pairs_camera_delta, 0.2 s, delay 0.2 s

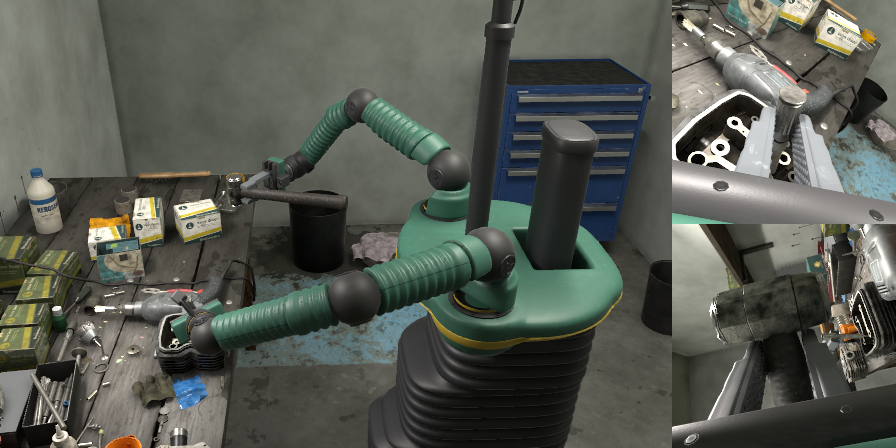R -246 -85 1792, -56 40 -72, 1 88 48, 33. L -330 198 1490, -34 -7 94, 86 -42 28, 18. Base. Camera 1048, 0 -87 -49

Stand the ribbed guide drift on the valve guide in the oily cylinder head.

R: position x=+1 y=-2 z=-2 rotation rx=-0.1 ry=-0.2 rz=+0.3 grip=-33 | L: position x=+16 y=-4 z=+5 rotation rx=-5.1 ry=-4.8 rz=+8.7 grip=-17 | base forward=+0 left=+0 turn_left=+0.0
